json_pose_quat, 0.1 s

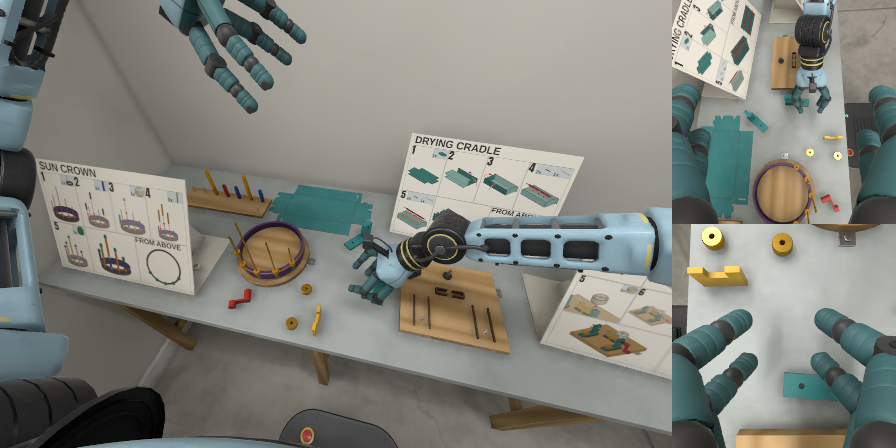R 415 18 108, 0 57 -82, 100 0 0, 42, tips 19 -29 131, 19 29 131, -19 29 131, -19 -29 131. L 454 164 509, 9 -73 -68, -99 -2 -11, 112, tips 19 66 131, 19 -66 131, -19 -66 131, -19 66 131. Base. Camera 132 17 596, 66 14 -74, 21 -98 0
{"right": {"position": [0.415, 0.018, 0.108], "rotation": [0.212, -0.673, -0.675, -0.214], "gripper": 0.042, "thumb": [0.019, -0.029, 0.131], "index": [0.019, 0.029, 0.131], "middle": [-0.019, 0.029, 0.131], "ring": [-0.019, -0.029, 0.131]}, "left": {"position": [0.454, 0.164, 0.509], "rotation": [0.244, 0.639, -0.656, 0.320], "gripper": 0.112, "thumb": [0.019, 0.066, 0.131], "index": [0.019, -0.066, 0.131], "middle": [-0.019, -0.066, 0.131], "ring": [-0.019, 0.066, 0.131]}, "base": [0.000, 0.000, 0.000]}

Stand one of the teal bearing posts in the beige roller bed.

{"right": {"position": [0.419, 0.015, 0.108], "rotation": [0.211, -0.675, -0.674, -0.214]}, "left": {"rotation": [0.244, 0.639, -0.656, 0.319]}}
